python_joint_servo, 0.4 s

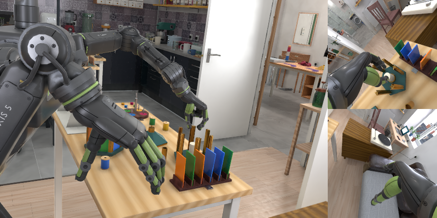R joints 8 56 45 123 70 -114 8, 331 -457 1103, 0 0 -100, 100 0 0, 96, tips 15 -12 123, 21 106 124, 4 106 125, -13 107 122, -28 104 102. L joints 103 46 -117 101 57 -55 76, 564 218 964, 1 -1 -100, -100 -9 -1, 23, tips 15 -28 125, 24 -66 126, 6 -65 126, -10 -40 66, -22 -39 59. Torso joints 448. Base. Camera 360 -902 1356, 7 96 -29, 99 -4 10
right.servo_j([0.140, 0.986, 0.779, 2.149, 1.221, -1.989, 0.142])
right.gripper.move(0.096)
right.move_thumb(0.015, -0.012, 0.123)
right.move_index(0.021, 0.106, 0.124)
right.move_middle(0.004, 0.106, 0.125)
right.move_ring(-0.013, 0.107, 0.122)
right.move_little(-0.028, 0.104, 0.102)
left.servo_j([1.798, 0.796, -2.040, 1.770, 0.994, -0.964, 1.325])
left.gripper.move(0.023)
left.move_thumb(0.015, -0.028, 0.125)
left.move_index(0.024, -0.066, 0.126)
left.move_middle(0.006, -0.065, 0.126)
left.move_ring(-0.010, -0.040, 0.066)
left.move_little(-0.022, -0.039, 0.059)
torso.move(0.448)
base.move(0.000, 0.000, 0.000)

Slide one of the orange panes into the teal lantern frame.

right.servo_j([0.139, 0.984, 0.780, 2.150, 1.220, -1.989, 0.140])
left.servo_j([1.760, 0.482, -1.963, 1.835, 0.989, -1.334, 1.803])
left.gripper.move(0.008)
left.move_thumb(0.016, -0.039, 0.121)
left.move_index(0.023, -0.058, 0.124)
left.move_middle(0.006, -0.058, 0.123)
left.move_ring(-0.010, -0.040, 0.064)
left.move_little(-0.021, -0.039, 0.057)
